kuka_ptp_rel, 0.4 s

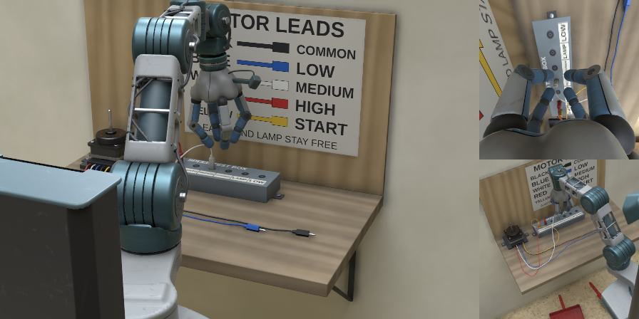R joints -20 5 28 72 24 78 -137, 657 122 122, 4 -8 -100, -62 78 -9, 33, tips 0 -26 158, 26 0 158, 0 26 158, -26 0 158. Torso joints 518. Camera -833 -554 719, 86 36 -37, 39 -92 0

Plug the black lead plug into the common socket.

PTP_REL {A1 -0.52, A2 -3.00, A3 -10.29, A4 16.13, A5 19.39, A6 -11.81, A7 -15.17}
GRIP(31.6)
SET_thumb({thumb_x 0.0, thumb_y 1.1, thumb_z 0.1})
